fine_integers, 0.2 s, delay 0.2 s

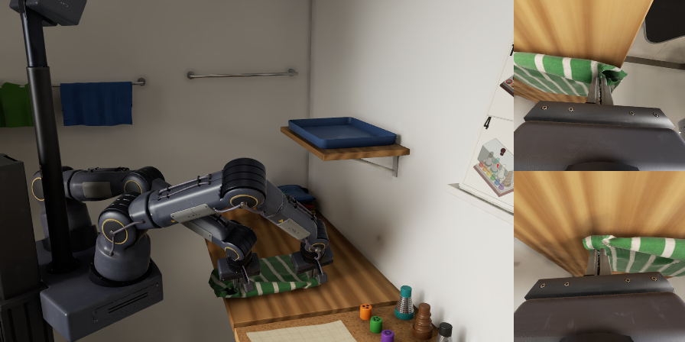R 526 -420 45, 45 37 -81, -82 54 -21, 1. L 340 -298 43, 36 44 -83, -83 55 -7, 2. Base. Camera -507 -1202 729, 69 67 -27, 69 -72 -1
52634,-41976,4455,-12702,21800,1308,145,33985,-29826,4301,-12465,22497,2933,213,0,0,0

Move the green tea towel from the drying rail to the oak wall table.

52170,-41974,3953,-12710,21952,1500,0,33540,-29847,3827,-12483,22609,3018,0,1,-1,-1
